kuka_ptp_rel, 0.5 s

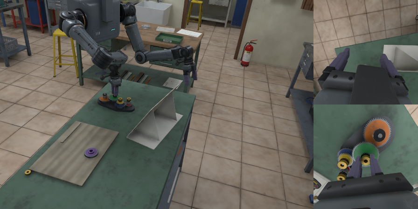R joints 72 10 -118 120 -71 -31 128, 212 -45 91, 0 0 -100, -95 31 0, 26. L joints 24 0 11 92 -10 -96 -1, 609 310 211, 34 0 -94, 0 -100 0, 94. Torso joints 598. Base. Camera 1355 -1163 1031, -48 69 -54, 79 61 8

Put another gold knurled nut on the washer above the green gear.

R: PTP_REL {A1 -0.01, A2 0.08, A3 0.28, A4 0.17, A5 -0.33, A6 0.07, A7 8.10}
R: GRIP(41.5)
L: PTP_REL {A1 0.11, A2 -0.01, A3 0.02, A4 0.10, A5 0.00, A6 -0.20, A7 -0.02}
SET_torso({t1 -1.4})
